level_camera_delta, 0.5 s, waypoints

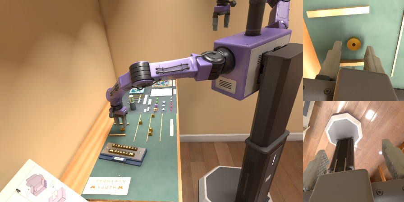R 414 230 1243, 0 100 0, 83 0 55, 94. L -261 670 905, 0 100 0, 94 0 -35, 41. Base. Camera 729, -6 50 86, 99 11 0

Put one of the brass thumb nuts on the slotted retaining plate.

R500500501 L501527499500500500500 B500500500
